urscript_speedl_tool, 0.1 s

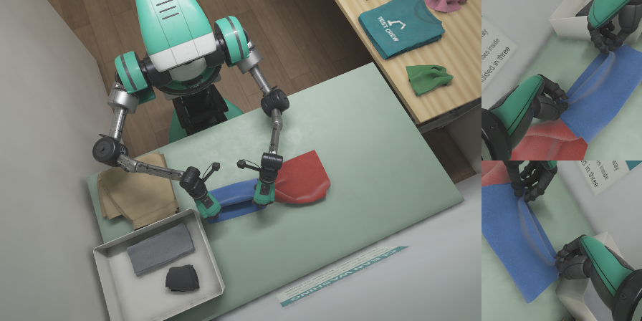R -137 1137 144, -14 99 -3, 66 7 -75, 0, tips 20 48 121, 25 60 127, 4 53 123, -12 50 122, -27 53 109. L 40 1136 191, -10 99 8, 12 -6 99, 0, tips 18 -44 122, 23 -60 126, 4 -58 125, -13 -53 122, -28 -55 109. Base. Camera 1206, -2 96 29, 100 2 0

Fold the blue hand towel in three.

speedl(in_tool([-0.014, 0.042, 0.040, 0.04, -0.06, -0.04]), a=5) # right
rq_move(255) # right
set_thumb([0.000, 0.000, 0.000]) # right
set_index([0.000, 0.000, 0.000]) # right
set_middle([0.000, 0.000, 0.000]) # right
set_ring([0.000, 0.000, 0.000]) # right
set_little([0.000, 0.000, 0.000]) # right
speedl(in_tool([-0.017, -0.039, 0.035, -0.10, 0.06, 0.00]), a=5) # left
rq_move(255) # left
set_thumb([0.000, 0.000, 0.000]) # left
set_index([0.000, 0.000, 0.000]) # left
set_middle([0.000, 0.000, 0.000]) # left
set_ring([0.000, 0.000, 0.000]) # left
set_little([0.000, 0.000, 0.000]) # left
set_base([0.000, 0.000, 0.00])
